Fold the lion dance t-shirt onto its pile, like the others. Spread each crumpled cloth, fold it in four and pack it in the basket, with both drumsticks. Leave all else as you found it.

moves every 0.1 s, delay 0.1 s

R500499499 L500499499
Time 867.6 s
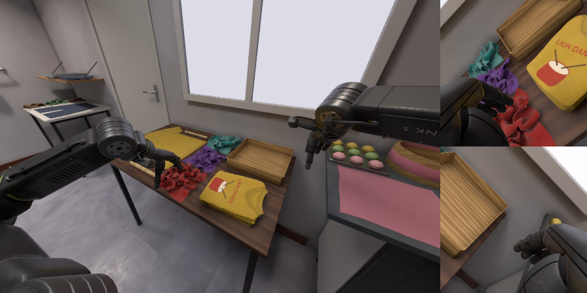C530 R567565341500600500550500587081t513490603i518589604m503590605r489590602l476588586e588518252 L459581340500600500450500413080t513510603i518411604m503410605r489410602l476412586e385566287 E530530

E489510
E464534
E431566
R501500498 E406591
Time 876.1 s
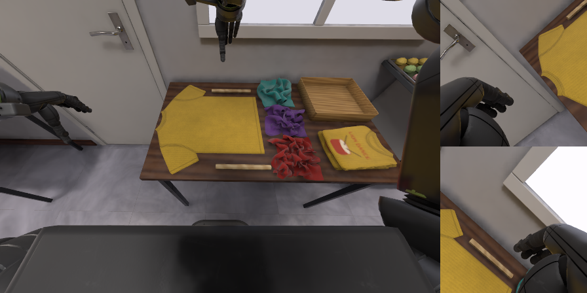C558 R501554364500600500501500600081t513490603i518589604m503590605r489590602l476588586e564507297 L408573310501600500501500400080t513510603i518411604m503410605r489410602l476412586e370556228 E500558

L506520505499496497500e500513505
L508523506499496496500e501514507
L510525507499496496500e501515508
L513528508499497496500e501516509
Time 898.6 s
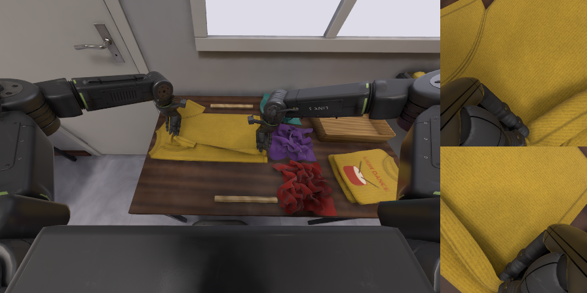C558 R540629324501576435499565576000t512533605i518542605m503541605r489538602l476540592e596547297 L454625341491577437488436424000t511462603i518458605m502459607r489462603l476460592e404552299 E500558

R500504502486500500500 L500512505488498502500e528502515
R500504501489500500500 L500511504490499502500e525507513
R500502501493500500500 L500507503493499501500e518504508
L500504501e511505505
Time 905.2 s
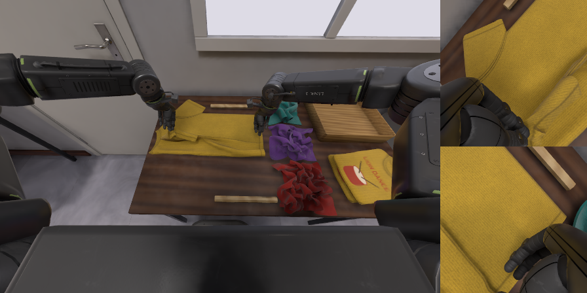C558 R539623341501584446498554584022t512522604i518557605m503557605r490557602l476558592e593544299 L453609335494588453489453413000t512463605i518460605m503456607r489461602l477460592e396536291 E500558

L501500470502500500500
L501502471502500500500
L500504473
L500506476501500500500
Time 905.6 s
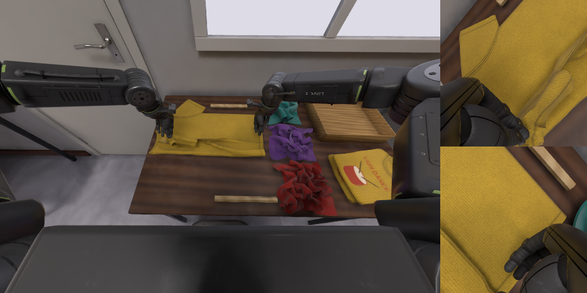C558 R539623341501584446498554584022t512522604i518557605m503557605r490557602l476558592e593544299 L453609326494589455489455411000t511461604i518461604m505454607r489462602l477460591e392534287 E500558

L500506479501500500500
L500506482
L500504487
hold
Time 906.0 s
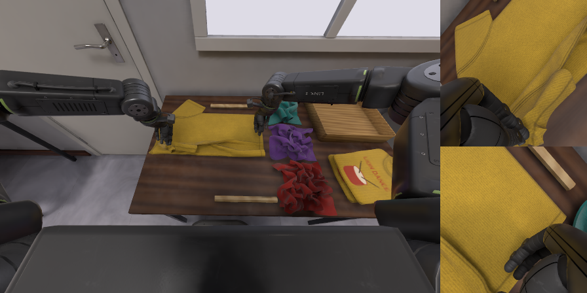C558 R539623341501584446498554584022t512522604i518557605m503557605r490557602l476558592e593544299 L453611320495590456489456411000t511461604i518461604m505454608r489462602l477460591e389535285 E500558

hold
hold
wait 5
L501499499501500500500
hold
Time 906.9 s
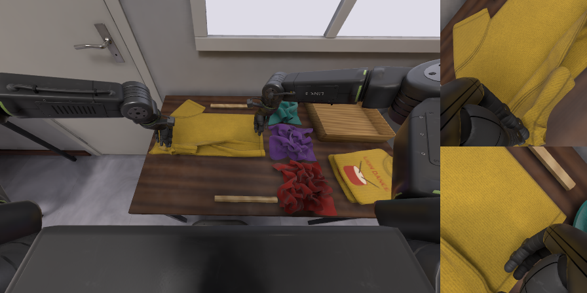C558 R539623341501584446498554584022t512522604i518557605m503557605r490557602l476558592e593544299 L453612319495590456489456411000t511461604i518461604m505454608r489462602l477460591e389536284 E500558

hold
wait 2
L500498494499500500500
L500496490498500500500
L500494484497500500500
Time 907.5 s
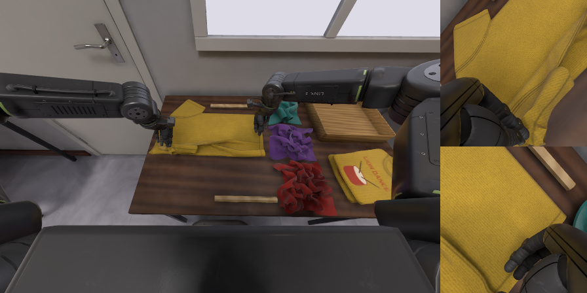C558 R539623341501584446498554584022t512522604i518557605m503557605r490557602l476558592e593544299 L453612319495590457489456411000t511461604i518461604m505454608r489462602l477460591e389536284 E500558

L500493481496500500500
L501493477495500501500e498495496
L501494475494500501500e498494496
L501496473493500501500
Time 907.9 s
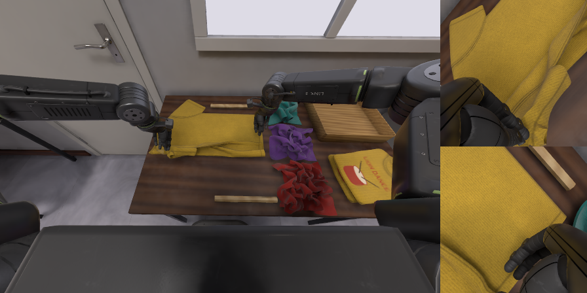C558 R539623341501584446498554584022t512522604i518557605m503557605r490557602l476558592e593544299 L453610314495588454489453412000t511461604i518461604m505454608r489462602l477460591e388535282 E500558

L501499472492500501500
L501502471491500501500t506469480
L500506470491500501500
L500510471491500501500
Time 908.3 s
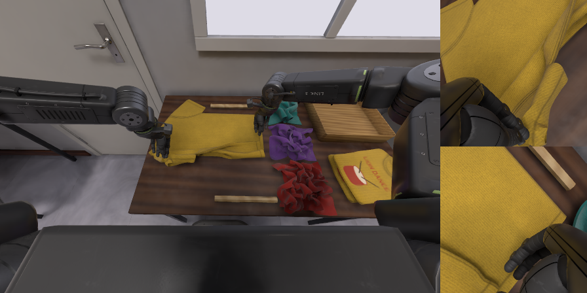C558 R539623341501584446498554584022t512522604i518557605m503557605r490557602l476558592e593544299 L453609305494585447489447416000t511460604i518461604m505454608r489462602l477460591e387534281 E500558

L500513472492500501500
L500515475493500501500
L500517478495500501500
L500518481496500501500
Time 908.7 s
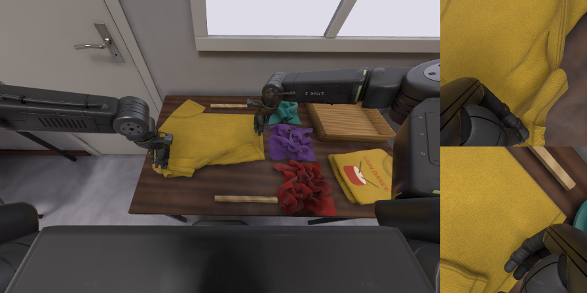C558 R539623341501584446498554584022t512522604i518557605m503557605r490557602l476558592e593544299 L453613297493580440490440421000t511460604i518461604m505454608r489462602l477460591e386536281 E500558

L500519484497500500500
L500518487498500500500
L500516489e504505505
L500511492e503502504
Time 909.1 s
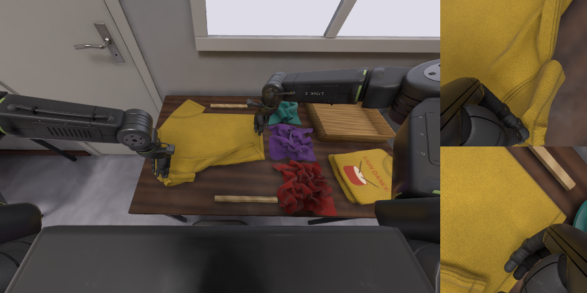C558 R539623341501584446498554584022t512522604i518557605m503557605r490557602l476558592e593544299 L453618292492577437490436423000t511460604i518461604m505453608r489462602l477460591e386539282 E500558

Le501501502
hold
hold
hold
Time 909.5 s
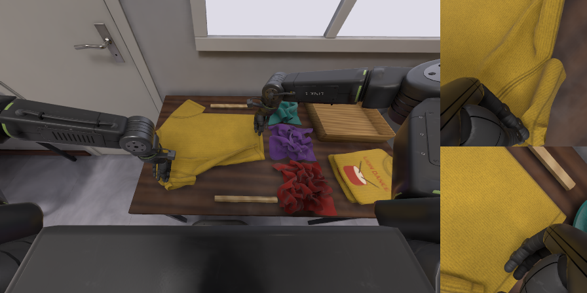C558 R539623341501584446498554584022t512522604i518557605m503557605r490557602l476558592e593544299 L453621290492577437490436424000t511460604i518461604m505453608r489462602l477460591e387540283 E500558

hold
R499499496503498500500t500494500i500506500m500505500r500506500l500506500
R498499492506496500500
R496499488509494501500
R494500486511492501500e508494494
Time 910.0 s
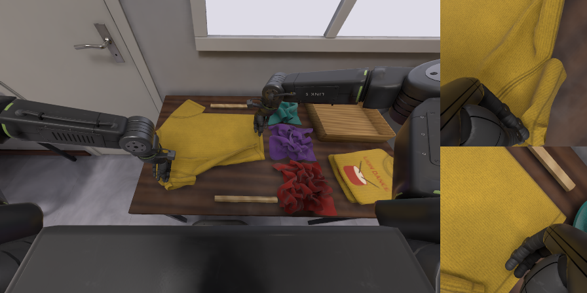C558 R539623341502585447498553585027t512520604i518560605m503560605r490560602l476562592e593544299 L453621290492577437490436424000t511460604i518461604m505453608r489462602l477460591e387540283 E500558

R493500485513491501500e509494493
R493501484515489502500e510495492
R493502484516489503500
R494503484517488503500
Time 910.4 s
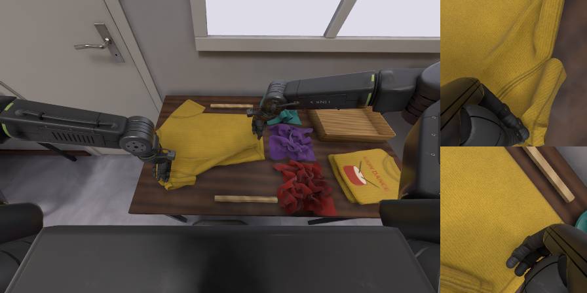C558 R537623337505591460489540591033t512517604i518563605m503562605r490563602l476564592e596542297 L453621290492577437490436424000t511460604i518461604m505453608r489462602l477460591e387540283 E500558

R495505486517489504500
R496509487516489504500
R496513489515489505500
R497517490514490505500
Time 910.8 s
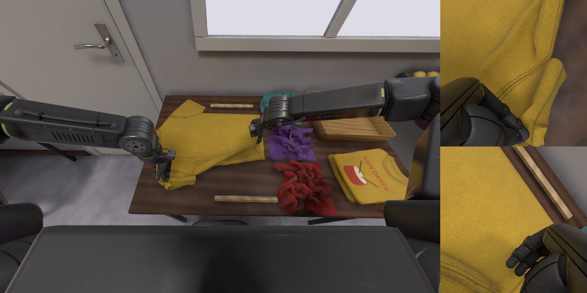C558 R535625334506597478477523594033t512517604i518563605m503562605r490563602l476564592e601543293 L453621290492577437490436424000t511460604i518461604m505453608r489462602l477460591e387540283 E500558

R498519492512491504500
R499518493511493504500
R499513495
hold
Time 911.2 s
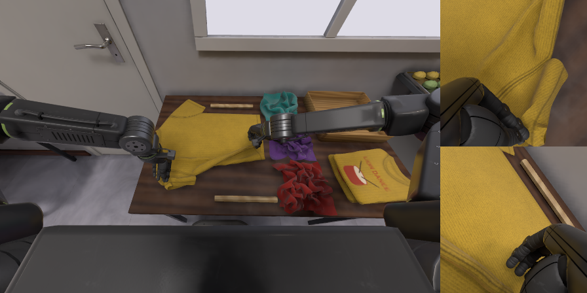C558 R534630332503600491467509594033t512516604i518563605m503562605r490563602l476564592e604549291 L453621290492577437490436424000t511460604i518461604m505453608r489462602l477460591e387540283 E500558

R500503498502499501500
hold
hold
hold
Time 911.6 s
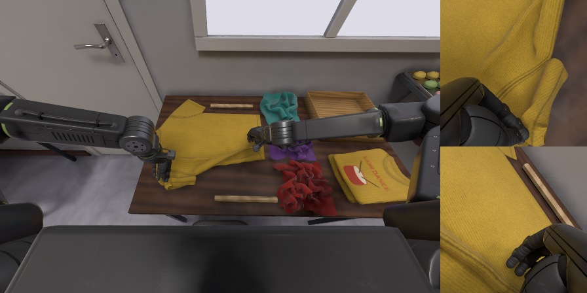C558 R534632332502600495465505593033t512516604i518563605m503562605r490563602l476564592e605551290 L453621290492577437490436424000t511460604i518461604m505453608r489462602l477460591e387540283 E500558

Rt500502500i500498500m500498500r500497500l500497500
Rt500505500i500496500m500496500r500494500l500494500
Ri500496500m500496500
Ri500496500m500496500r500494500l501495500
Rt500503500i500496500m500496500r500494500l501495500
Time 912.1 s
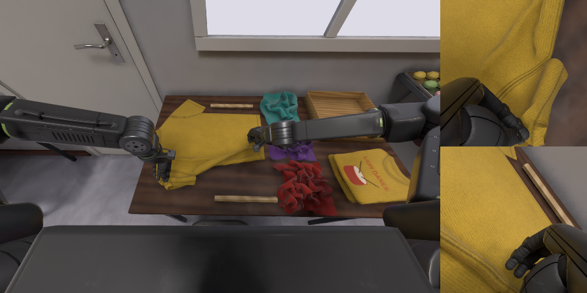C558 R534632332502600495464505593026t512520604i518559605m503559605r490558602l476559592e605551290 L453621290492577437490436424000t511460604i518461604m505453608r489462602l477460591e387540283 E500558

Rt500503500i500496500m500496500r500494500l500495500
Rt500503500i500496500m500496500r500494500l500495500
Rt500503500i500496500m500496500r500494500l500495500
Rt500503500i500496500m500496500r500494500l500495500
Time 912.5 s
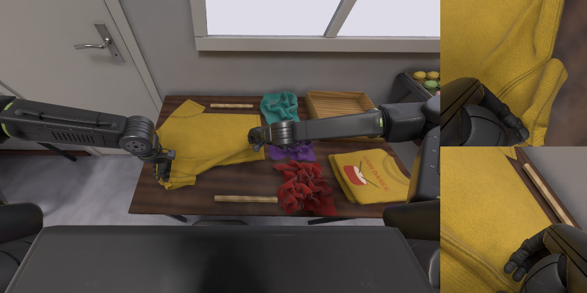C558 R534632332502600495464505593019t513523604i518555605m503554605r490551603l477553592e605551290 L453621290492577437490436424000t511460604i518461604m505453608r489462602l477460591e387540283 E500558

Rt500504500i500496500m500496500r500494500l500495500
Rt500504500i500496500m500496500r500495499l500495500
Rt500504500i500496500m500495500l500495500
Rt500504500i500495500m500495500
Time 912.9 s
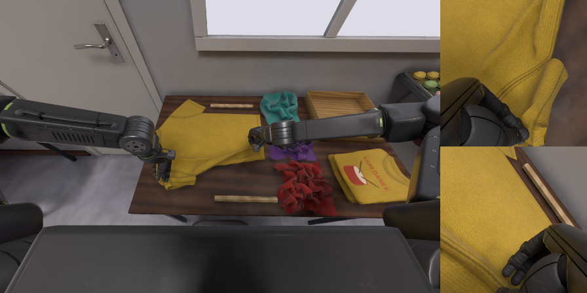C558 R534632332502600495464505593010t513527604i518550605m503549605r490543602l477547592e605551290 L453621290492577437490436424000t511460604i518461604m505453608r489462602l477460591e387540283 E500558

Rt500504500i500495500m500495500
Rt500504500i500495500m500495500r500496500l500495500
Rt500504500i500495499m500495500
Rt500504500i500495499m500495500
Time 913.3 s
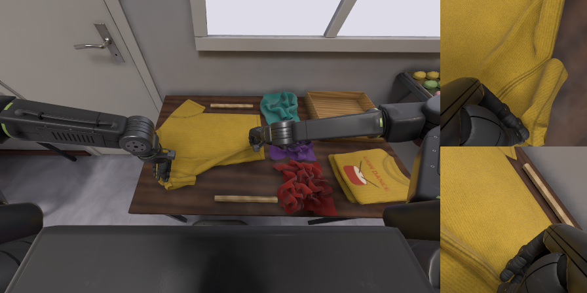C558 R534632332502600495464505593000t513532604i518544606m503543605r490541602l476543592e605551290 L453621290492577437490436424000t511460604i518461604m505453608r489462602l477460591e387540283 E500558

Rt500506500i500495499
Rt500506500i500496499
Rt500507500
Rt501510497i499495499m500497499
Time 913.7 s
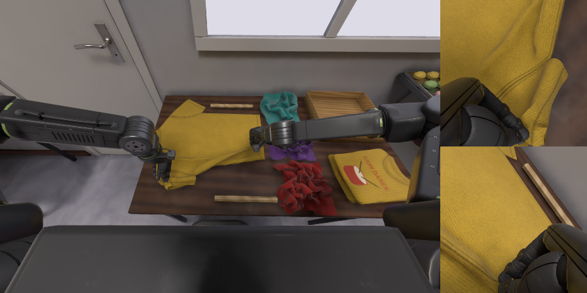C558 R534632332502600495464505593000t512534606i518542605m503539606r490538602l476540592e605551290 L453621290492577437490436424000t511460604i518461604m505453608r489462602l477460591e387540283 E500558

Rt503524490i498487494m501493496
Rt505536481i497481490m502490494
Rt506537479i497479489m502489494
Rt506534480
